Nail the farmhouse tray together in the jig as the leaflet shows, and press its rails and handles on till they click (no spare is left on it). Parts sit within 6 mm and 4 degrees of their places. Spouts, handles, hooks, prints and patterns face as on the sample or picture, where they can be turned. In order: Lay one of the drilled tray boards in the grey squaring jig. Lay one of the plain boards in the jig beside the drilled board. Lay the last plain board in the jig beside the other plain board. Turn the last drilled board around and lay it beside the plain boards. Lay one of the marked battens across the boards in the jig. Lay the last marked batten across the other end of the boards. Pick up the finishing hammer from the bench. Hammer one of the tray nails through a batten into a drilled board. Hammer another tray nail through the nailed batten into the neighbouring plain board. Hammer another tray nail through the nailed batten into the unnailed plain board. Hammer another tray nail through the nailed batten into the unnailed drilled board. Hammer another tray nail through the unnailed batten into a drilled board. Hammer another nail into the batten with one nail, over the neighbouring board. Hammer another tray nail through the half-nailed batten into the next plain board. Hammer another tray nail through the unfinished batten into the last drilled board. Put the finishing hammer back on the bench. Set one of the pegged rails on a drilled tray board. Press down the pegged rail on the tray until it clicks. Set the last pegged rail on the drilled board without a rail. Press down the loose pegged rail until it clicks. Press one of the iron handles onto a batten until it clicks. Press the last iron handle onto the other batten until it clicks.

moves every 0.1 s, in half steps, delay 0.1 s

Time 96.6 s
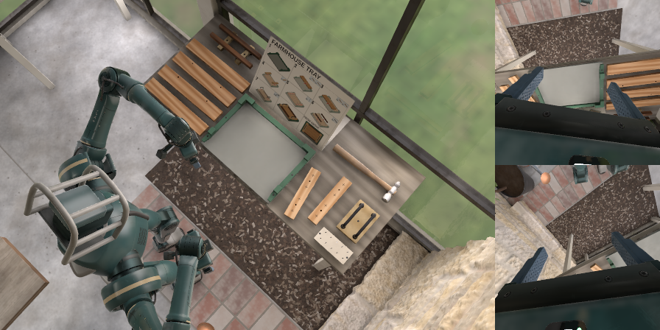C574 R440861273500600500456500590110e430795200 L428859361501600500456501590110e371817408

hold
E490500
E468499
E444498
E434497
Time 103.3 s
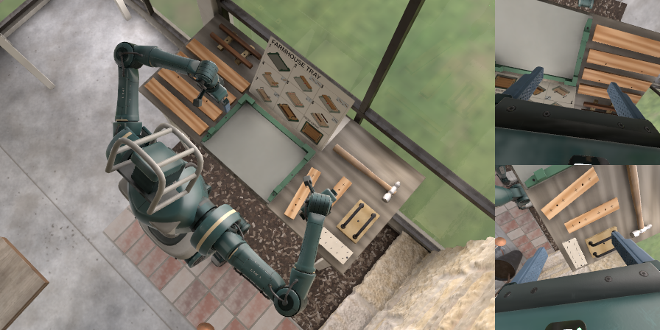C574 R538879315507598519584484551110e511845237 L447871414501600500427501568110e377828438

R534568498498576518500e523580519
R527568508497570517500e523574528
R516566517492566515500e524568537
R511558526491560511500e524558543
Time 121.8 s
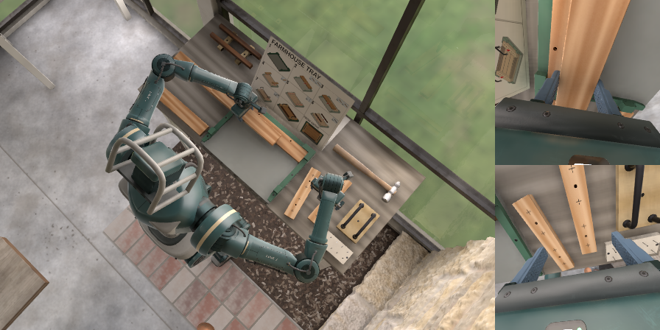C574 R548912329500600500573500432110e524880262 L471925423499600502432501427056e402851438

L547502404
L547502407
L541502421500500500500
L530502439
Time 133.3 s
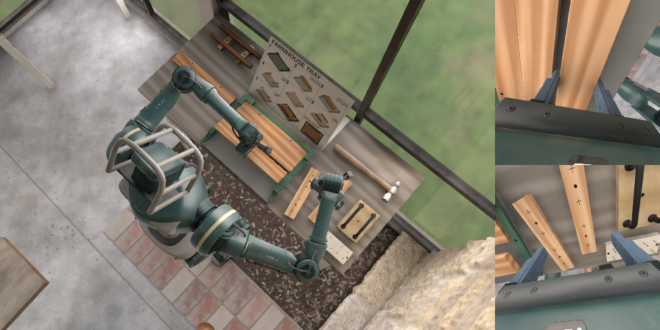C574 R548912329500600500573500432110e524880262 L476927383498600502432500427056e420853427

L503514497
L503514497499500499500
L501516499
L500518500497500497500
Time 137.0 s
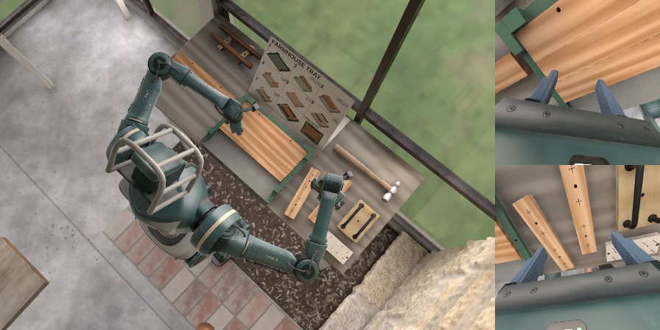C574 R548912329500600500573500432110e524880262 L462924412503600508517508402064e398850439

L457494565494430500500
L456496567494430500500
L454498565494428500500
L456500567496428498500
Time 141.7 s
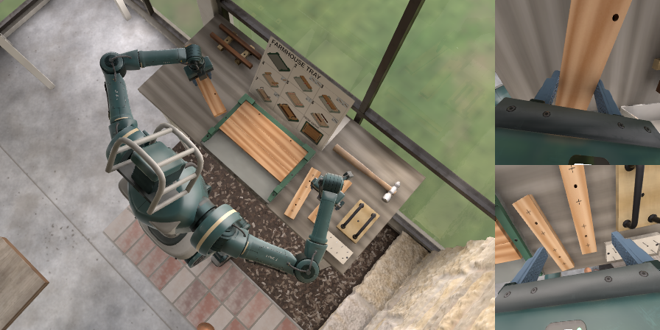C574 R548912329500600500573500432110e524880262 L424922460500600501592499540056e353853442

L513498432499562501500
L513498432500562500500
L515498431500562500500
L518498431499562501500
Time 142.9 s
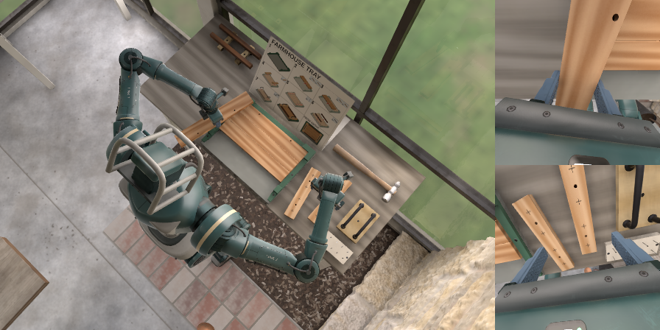C574 R548912329500600500573500432110e524880262 L439922414500600501550501413056e374850444

L543506429500562500500
L544506431499562501500
L546506429499562501500e588502474
L547508428499562501500e587500470
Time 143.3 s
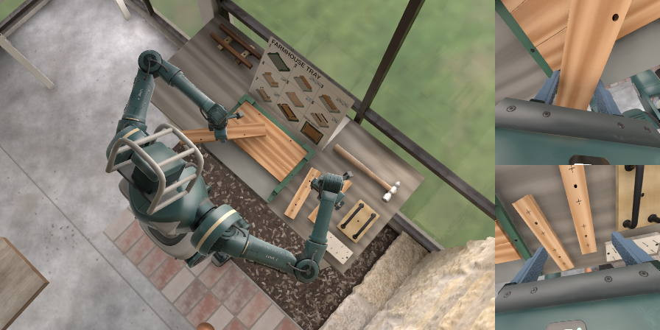C574 R548912329500600500573500432110e524880262 L449923398499600501504501400056e392850441

L549508429500562500500e586506463
L547508431500562500500e578506460
L546506432499560501500
L540504440499552501500
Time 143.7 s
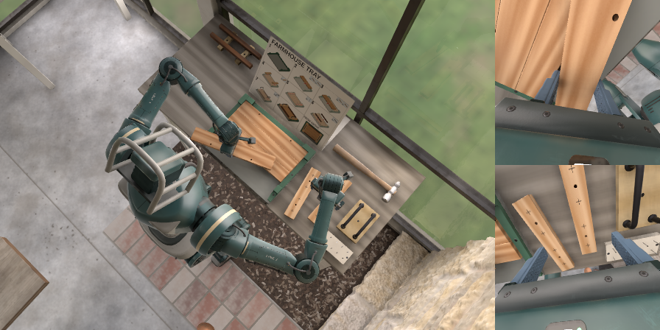C574 R548912329500600500573500432110e524879262 L459925383498600502457501410056e411851433

L531504454500540500500
L516504476500522500500
L504500493
L500498500
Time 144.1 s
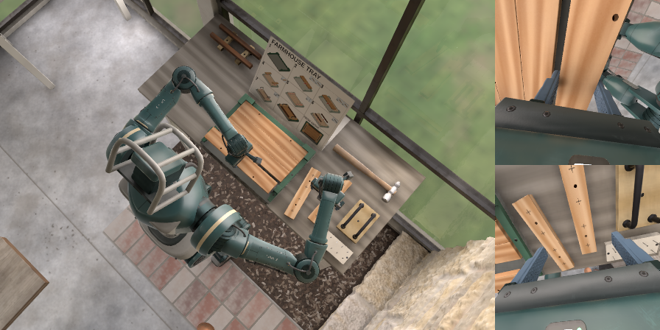C574 R548912329500600500573500432110e524880262 L466926373498600502432500427056e421853426

hold
hold
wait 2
L499510501
L499520501
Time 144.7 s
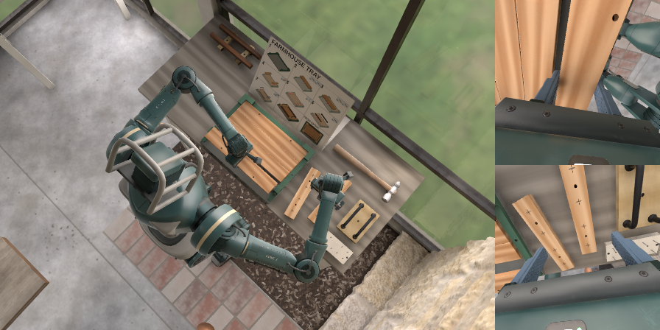C574 R548912329500600500573500432110e524880262 L466926373498600502432500427056e421853426

L500522500
L503516497
L503514497
L501514499499500499500
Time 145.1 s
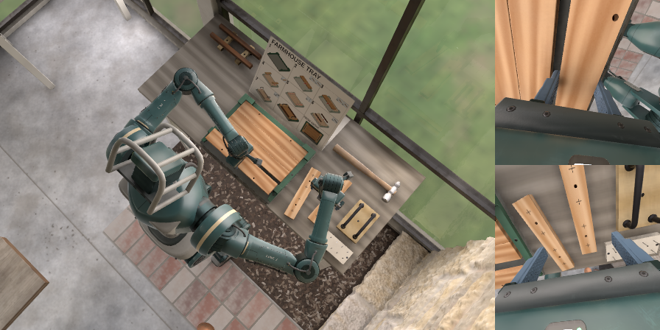C574 R548912329500600500573500432110e524880262 L466931373498600502432500427056e421855426

L500518500497500497500
L500522500497500497500
L500524500
L500522500499500499500
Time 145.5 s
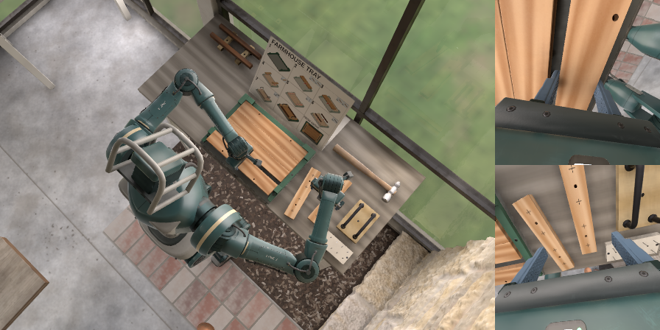C574 R548912329500600500573500432110e524880262 L466935372500600501432500427056e421858426

L499514501
hold
L500500500500500500500
hold
L500502500500500500510
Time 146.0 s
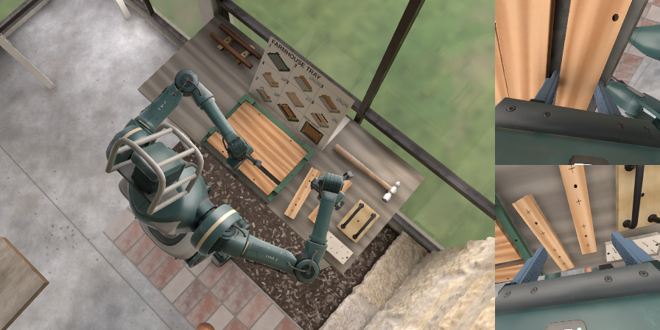C574 R548912329500600500573500432110e524880262 L466938373500600500432500427056e421860427

L500502500500500500508
hold
hold
L500498500501500499500
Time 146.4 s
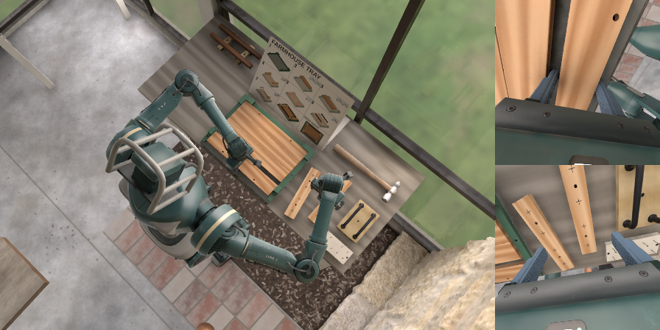C574 R548912329500600500573500432110e524880262 L466938373500600500432500427064e421860427

L500494500507500493500
L501488499513500488500
L500484497516502482500
L503484500516502482500
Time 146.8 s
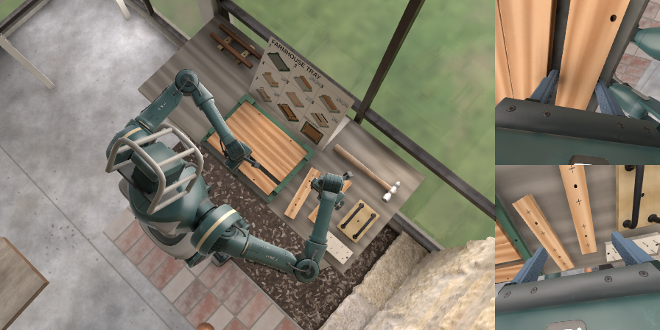C574 R548912329500600500573500432110e524880262 L467936372507600507432510427064e421858426

L508490509512500489500
L515496516
L519500520
L519500520
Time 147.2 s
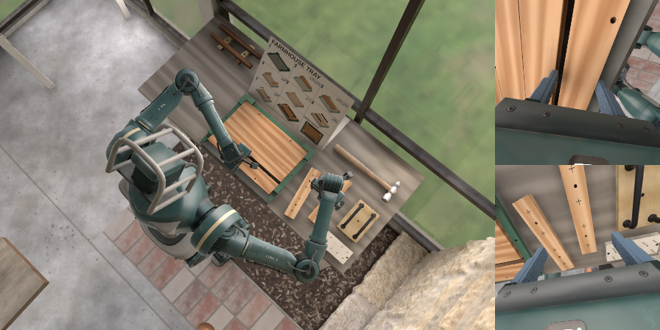C574 R548912329500600500573500432110e524880262 L469934374514598513433519428064e422855425

L511500512
hold
L503500503
hold
R497502503500500500460 L501494504
R480516511500494500460e502490496 L500470506
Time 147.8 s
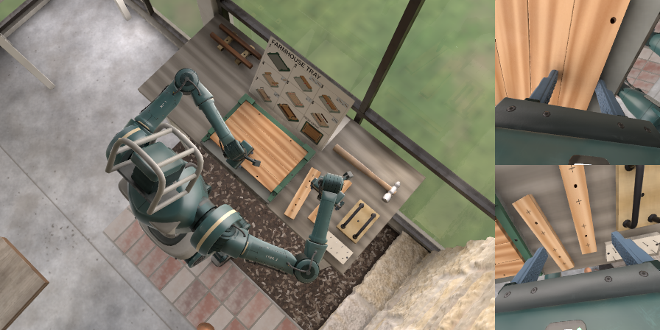C574 R548912329500600500573500432110e524880262 L470934376513598513433519428065e422855426

R460530521500488500460e501492499 L493444513
R445540530500484500460 L468440536500498500500
R435548533500480503500 L440454553497496503500
R435556533500480503500 L427468563497496503500e409470550
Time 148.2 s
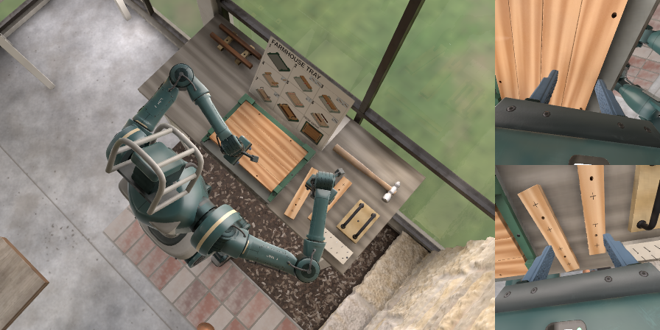C574 R541918333500600500578500438080e525880262 L467925380513598513433519428064e417849429

R443560529500482500500 L422474566497496503500
R463558519500490500500 L422478566496496504500
R483550508500496500500 L423480567496496504500
R496530501 L422480568497496506500
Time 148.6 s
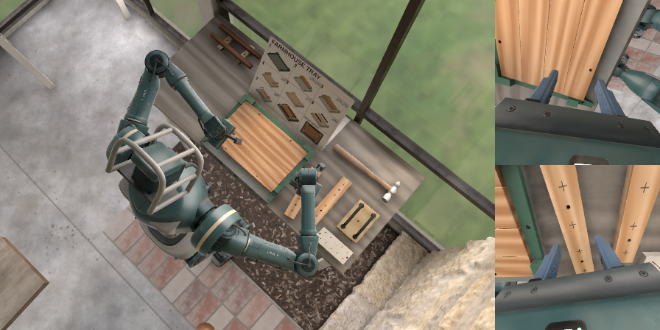C574 R529930339499600499585500448058e524887266 L451919394511599510435515425064e394845440

L423478567497494506500
L423478567496494504500e378498502
L422480568496496504500e374502492
L422480568498496504500
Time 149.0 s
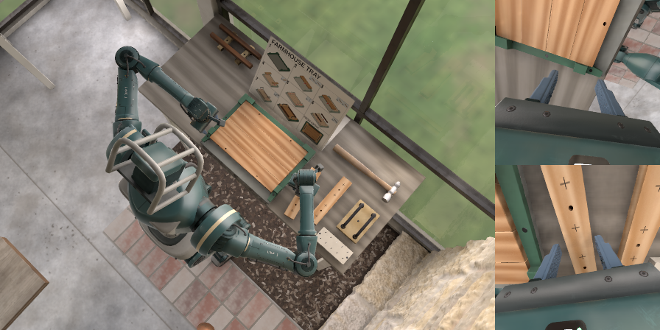C574 R528934340499600499586500448058e523888266 L433914409508599508438511422064e367844443

L423478567498496504500
L423478567496496504500
L422478568496494504500
L422478568497494506500
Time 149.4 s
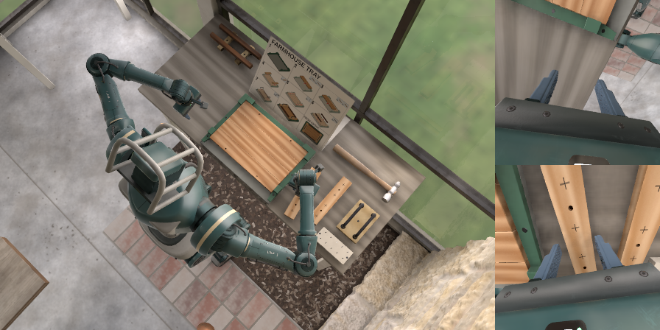C574 R529934340499600499586500448058e523888266 L416910423506600505440508421064e341849437

L423478567497496506500
L423478567496496504500
L423478567497496503500
L436482558498496504500
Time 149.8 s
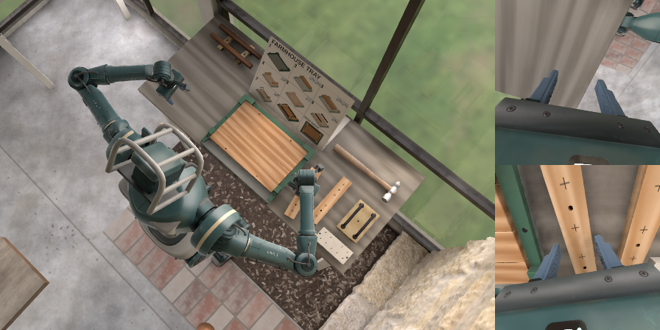C574 R529934340499600499586500448058e523888266 L398905438503600502443503418064e323855428

L452486542498496504500
L475492523
L491498508
hold
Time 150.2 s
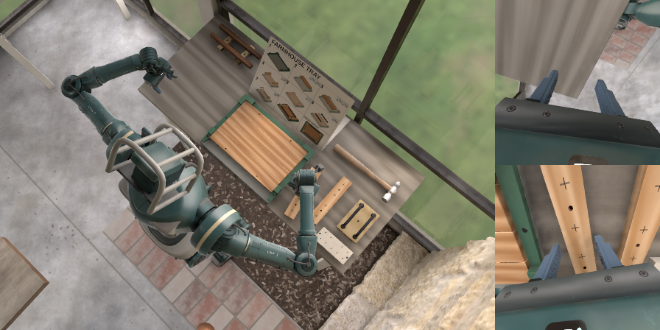C574 R529934340499600499586500448058e523888266 L387902447501600500445501417064e318858423

hold
R501520499503500500500
R503536497503502500460
R503528497500502500460
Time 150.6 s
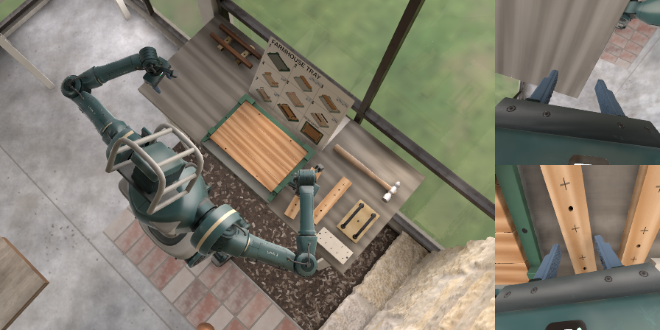C574 R529936340499600500586501448058e523888265 L387902447500600501445501417064e318858423

R500508500500500500460
R500502500501500499460
R500502500501500499490
R500502500500500500490
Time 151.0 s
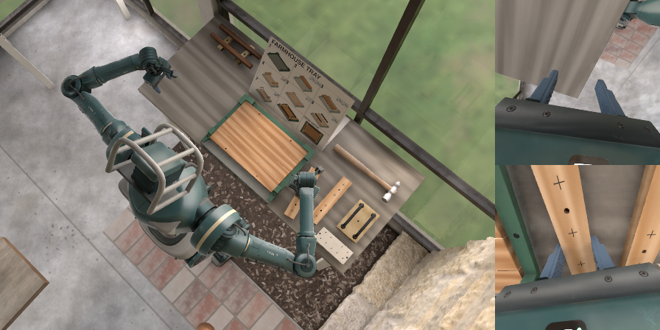C574 R529939339499600500585501447044e522889264 L387902447500600501445501417064e318858423

R500502500500500500490
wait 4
R500468500
R500436503
R488418514500502500500
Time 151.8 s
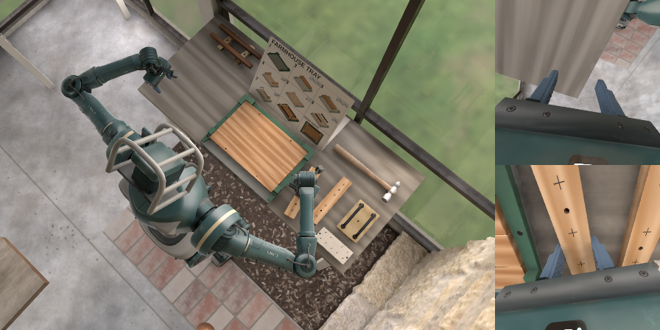C574 R529934339499600500585501447044e522888265 L387902447500600501445501417064e318858423

R472424529e517484536
R452452551500504500500e518490557
R434486570500506500500e518496574
R427502577500506500500e514494585
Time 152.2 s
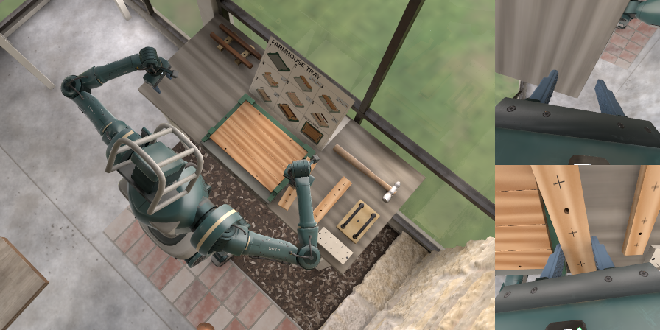C574 R521922347499600500584501445044e526885272 L387902447500600501445501417064e318858423

R427502577e510490589
R426500578501504501500e504492592
R426502578501506501500e497490596
R427502577500506500500e490492595
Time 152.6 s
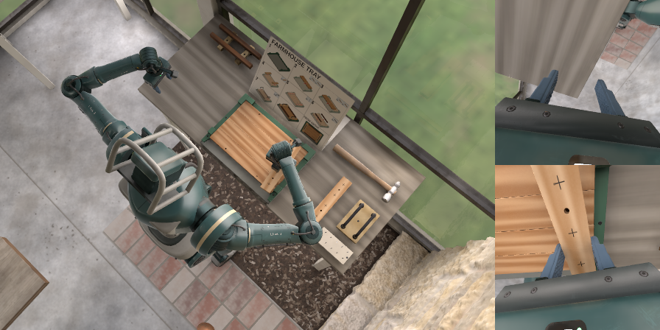C574 R505922365499600500582501442044e528883292 L387902447500600501445501417064e318858423

R427502577501506499500e480496596
R426502578503506500500e476486597
R426502578501506501500e470484594
R427500577500506500500
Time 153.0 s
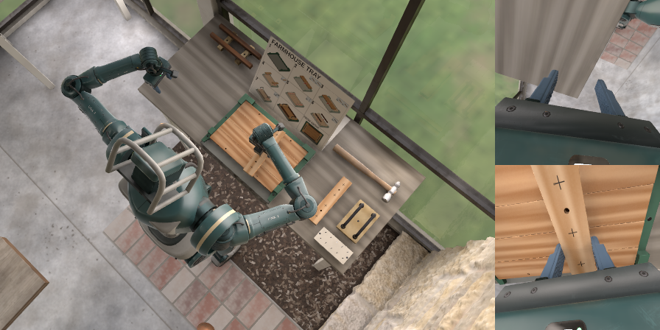C574 R489923382499600500579501438044e524881314 L387902447500600501445501417064e318858423

R426500576500506500500
R426502576501506501500
R427502577503506500500
R427502577501506499500
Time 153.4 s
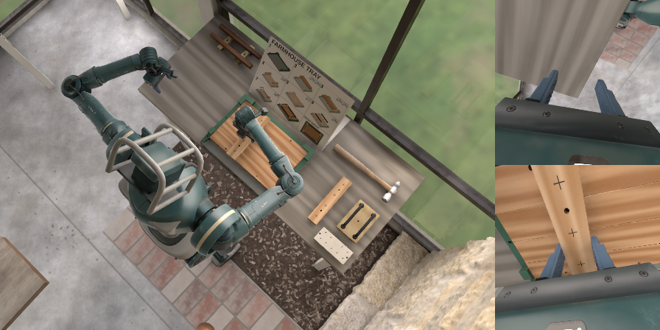C574 R472924398499600499576501435044e514880334 L387902447500600501445501417064e318858423

R427500574500504500500
R437500565501504501500
R453500550503504500500
R477500528
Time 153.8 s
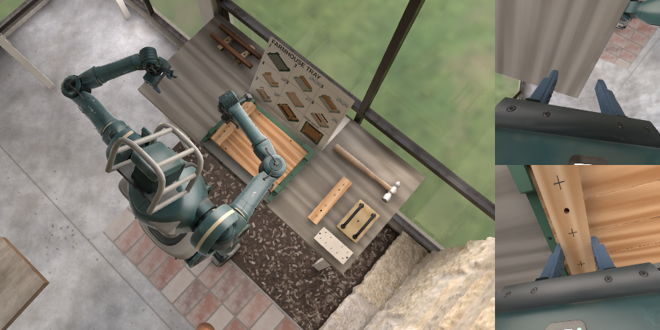C574 R458924414498600499573501432044e498878349 L387902447500600501445501417064e318858423

R493500510
R500500500
hold
hold
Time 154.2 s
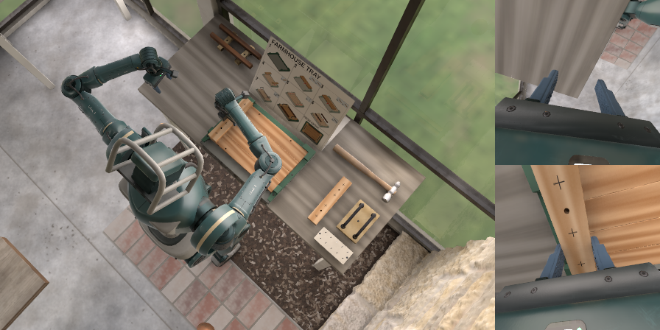C574 R456924416499600500573501431044e494878352 L387902447500600501445501417064e318858423

hold
hold
R500512500
R500526500497500500500
R499530499
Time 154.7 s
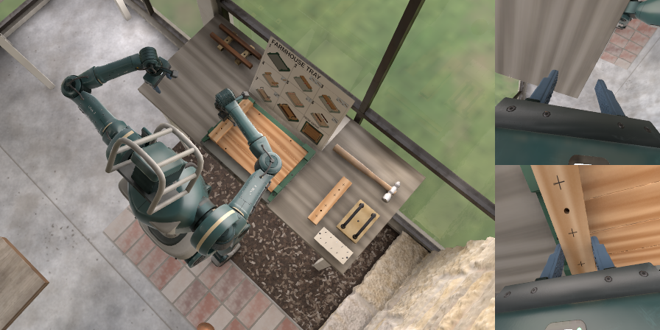C574 R456925416499600500573501431044e495878352 L387902447500600501445501417064e318858423

R499528501
R500520506
R503510509
R501504507
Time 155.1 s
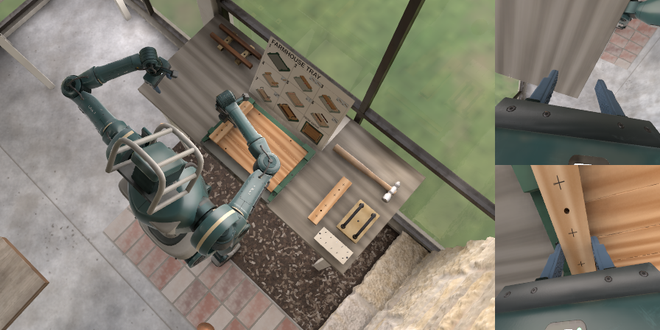C574 R456931417499600499573500431044e493880352 L387902447500600501445501417064e318858423

R500500503
hold
hold
R500500500500500500512
hold
